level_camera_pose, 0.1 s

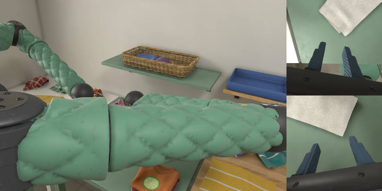R -35 625 820, -7 96 28, 75 -14 65, 58. L -247 592 807, -8 96 27, 62 26 -74, 34. Base. Camera 1558, 1 46 89, 100 -3 0
R491656455493596528575486565058 L438648452492596527562526426034 B500500500

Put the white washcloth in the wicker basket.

R488656456494597524582491557061 L434646454494597523567521429034
